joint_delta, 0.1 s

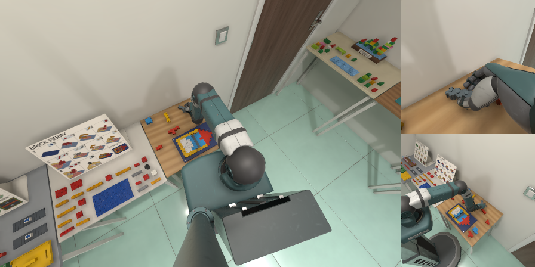R joints -6 93 79 -50 62, 678 99 23, 48 58 -66, 77 -63 0, 29, tips 15 25 124, 21 69 125, 4 69 125. Torso joints 825. Base. Camera -2 157 994, 40 -11 -91, -27 -96 0

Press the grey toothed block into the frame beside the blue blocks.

R500472530498500500t500500500i500500500m500500500 B500500500
